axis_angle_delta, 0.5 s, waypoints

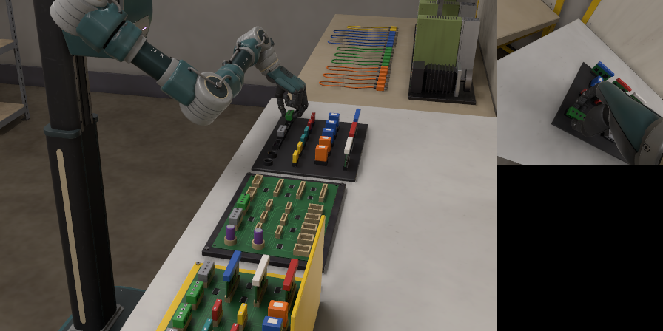R 459 233 36, 0 1 -100, 100 0 0, 17, tips 15 28 125, 24 59 126, 7 59 126, -10 40 66, -22 39 59. Base. Camera 792 -1431 697, -24 87 -44, 96 26 0

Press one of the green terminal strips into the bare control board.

position: 0.0 -1.8 4.7; gripper: 0.0; thumb: 0.2 2.0 -0.5; index: -0.2 -1.2 -0.4; middle: -0.1 -0.9 -0.4; ring: 0.0 0.0 -0.3; little: 0.0 0.0 -0.2
base: 0.0 0.0 0.0
